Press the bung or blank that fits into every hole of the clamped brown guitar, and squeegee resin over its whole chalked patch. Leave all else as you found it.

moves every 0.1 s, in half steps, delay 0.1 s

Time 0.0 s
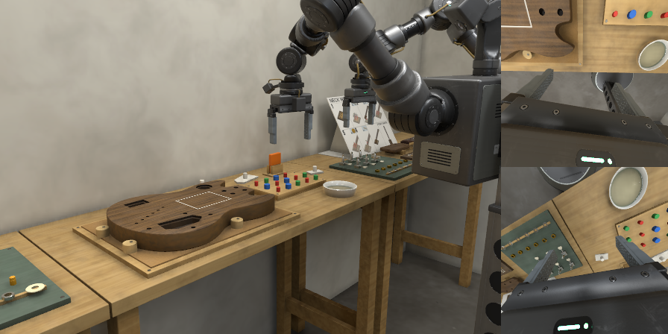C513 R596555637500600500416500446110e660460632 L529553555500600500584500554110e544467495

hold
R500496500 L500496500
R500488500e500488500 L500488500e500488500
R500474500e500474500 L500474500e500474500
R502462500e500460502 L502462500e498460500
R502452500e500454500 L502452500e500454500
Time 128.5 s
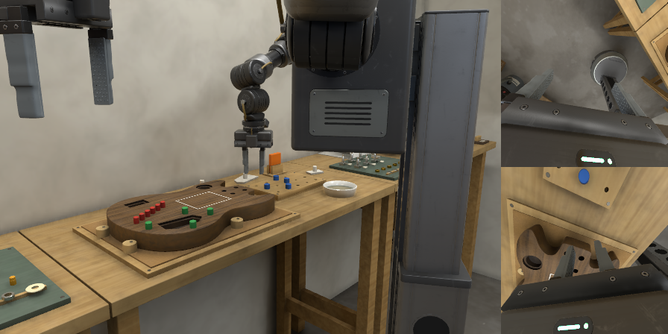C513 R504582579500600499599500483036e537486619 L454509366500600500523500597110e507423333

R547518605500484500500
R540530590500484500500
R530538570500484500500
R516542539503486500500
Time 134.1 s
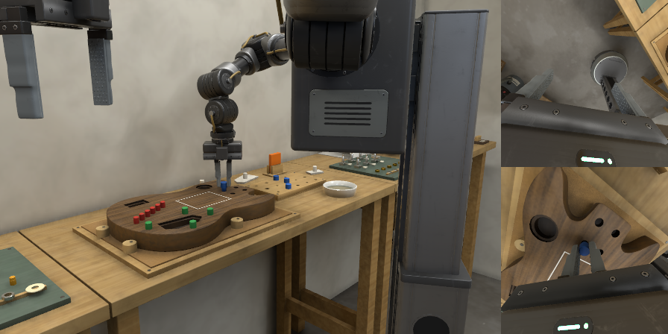C513 R480588563500600500600500500018e509491608 L454509366500600500523500597110e507423333

R501524499
R501530501
R500532500
R501534501
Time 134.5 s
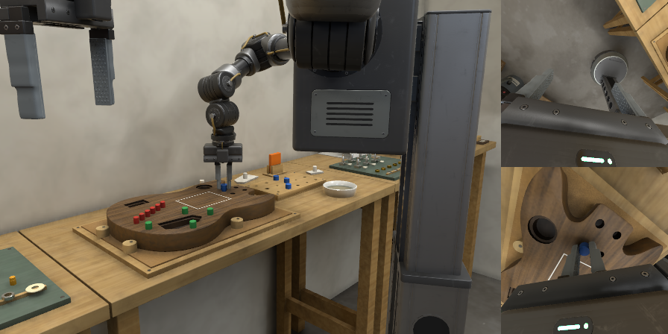C513 R480589563499600501600501500018e509492608 L455509365500600500523500597110e507423333

hold
R501528501
hold
hold
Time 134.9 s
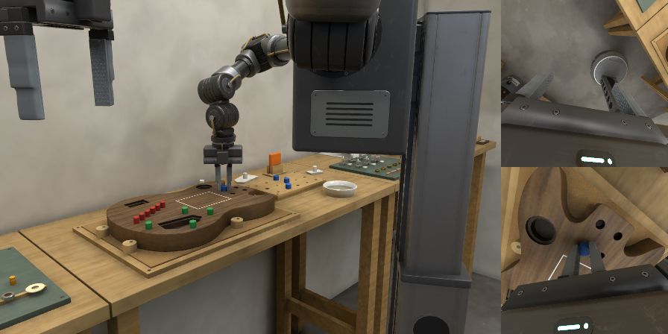C513 R480591563500600501600500500018e509493608 L455509365500600500523500597110e507423333

R500510500
R500500500
R500498500
R500496500500500500510
hold
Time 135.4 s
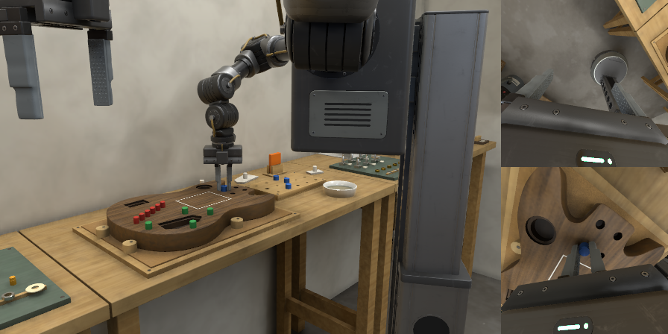C513 R480591563500600500600500500018e509493608 L454509366500600500523500597110e507423334

hold
hold
R500498500
R500482500
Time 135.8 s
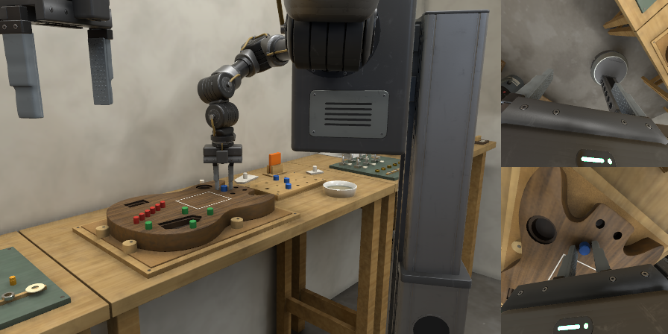C513 R480590563500600500600500500028e509492608 L454509366500600500523500597110e507423333

R505464503
R529458520
R553466539500500500508
R580478560
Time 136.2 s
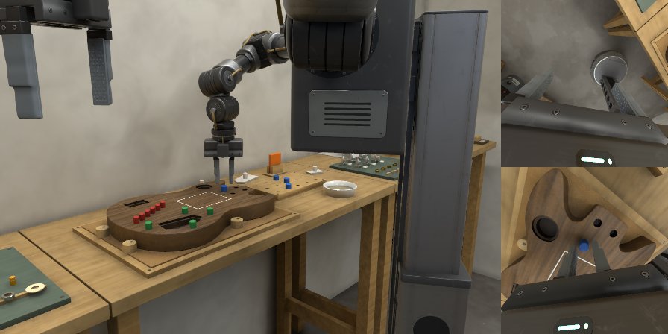C513 R482585564500600500600500500028e512489610 L454509366500600500523500597110e507423333

R593490570
R599496576
R599498576
R597500574
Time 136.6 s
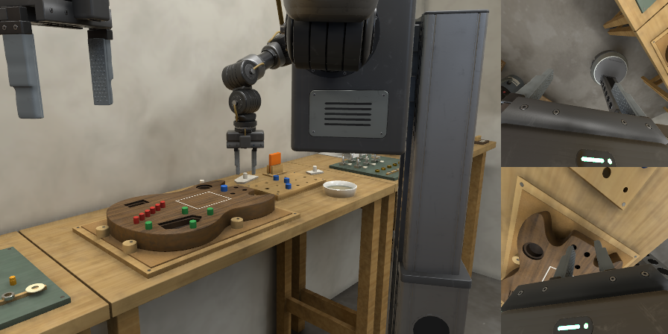C513 R499582577500600500600500500036e535488619 L454509366500600500523500597110e507423333

R600504571
R599510573
R596518573
R580530560
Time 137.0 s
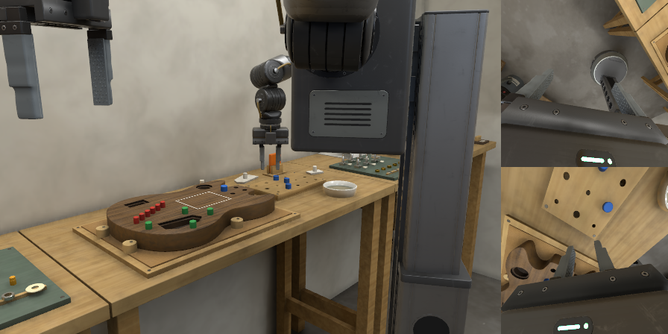C513 R518582591500600500600500500036e565490621 L454509366500600500523500597110e507423333

R561538545
R535542528
R515538514
R503524503
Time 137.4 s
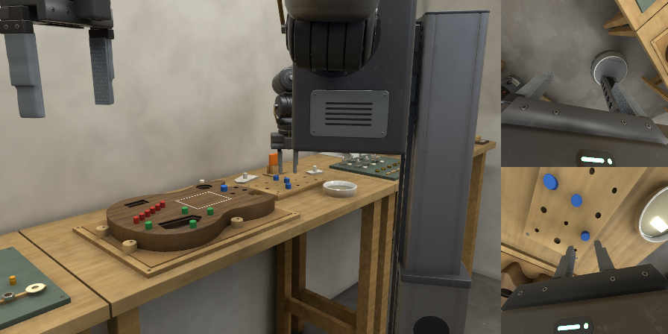C513 R531589601500600500600500499036e581491618 L455509366500600500523500597110e507423333

R500508500500500500500
hold
hold
R500500500
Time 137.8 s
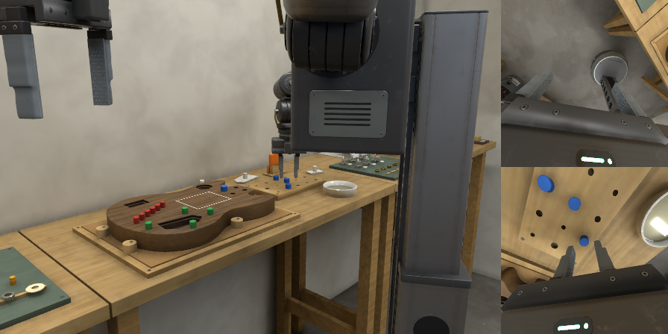C513 R532592601500600500600500500036e581491618 L454509366500600500523500597110e507423333

R500502500
R499514501
R499526501
R500534500
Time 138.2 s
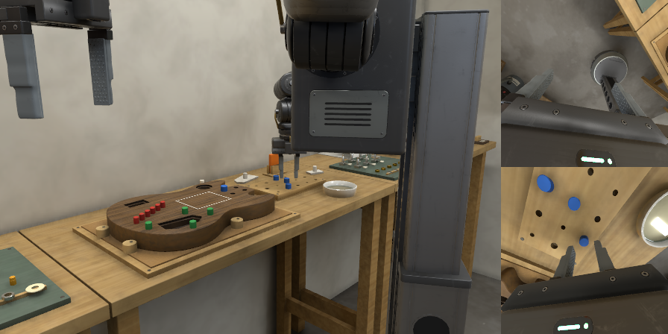C513 R531593601500600500600500500036e580491619 L454509366500600500523500597110e507423333

R500536500
R500528500
R500520500
hold
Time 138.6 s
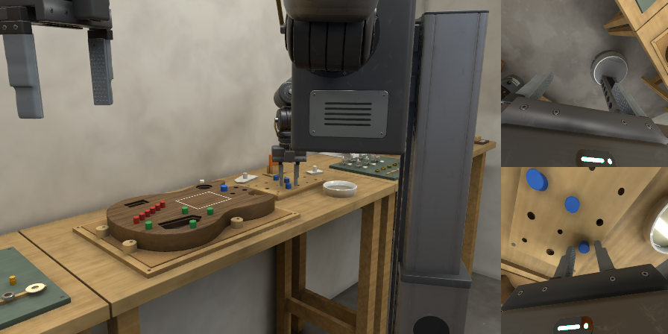C513 R531600602500600500600500500036e576492619 L454509366500600500523500597110e507423333

hold
hold
R500500500500500500473
hold
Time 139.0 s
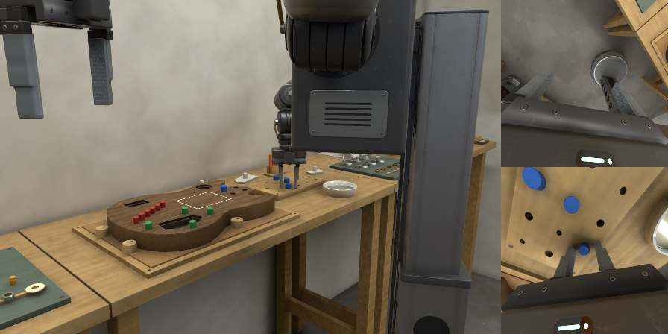C513 R532601601500600500600500500036e576492620 L454509366500600500523500597110e507423333

hold
hold
hold
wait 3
R500484500
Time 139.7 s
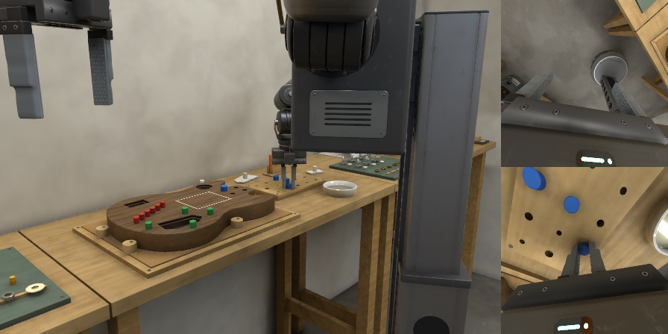C513 R532601601500600500600500500018e575492620 L454509366500600500523500597110e507423333

R500464500
R497442497
R492430491
R473424473
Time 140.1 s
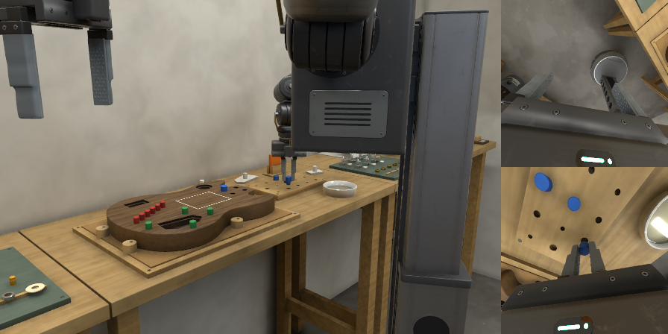C513 R531593601500600500600500500018e579491619 L454509366500600500523500597110e507423333

R452428452
R432446432
R421466423
R417484418
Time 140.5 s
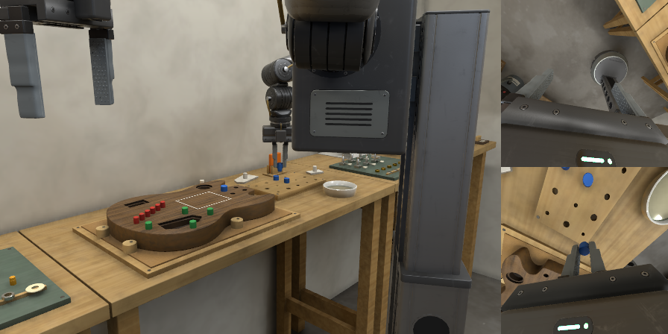C513 R522580592500600501600500499018e572490620 L455509366500600500523500597110e507423333

R417492416e348494501
R420498416e345490488
R422498417e349482474 Le499500501
R422500417e353488464
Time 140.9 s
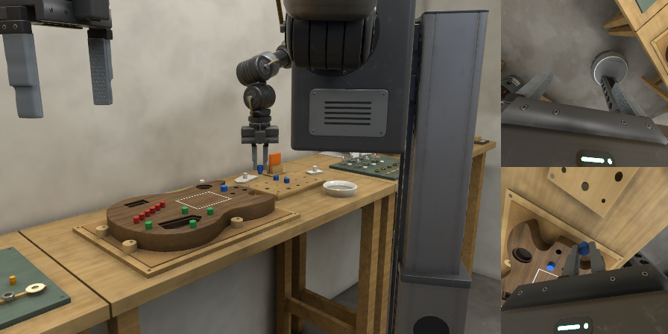C513 R508579577500600500600500500018e543489620 L454509366500600500523500597110e507422333

R424500423e367490455
R433502431e389496456
R445502444e415492461
R463504461499500501500e441488469 Le500502500
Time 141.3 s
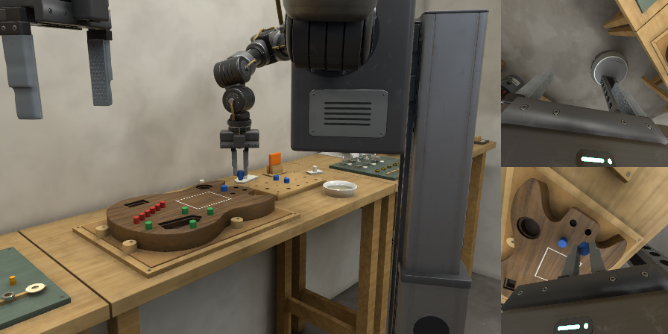C513 R491579561500600500600500500018e516487612 L454509366500600500523500597110e507422333

R477506477e462490478
R491506490e482494489
hold
hold
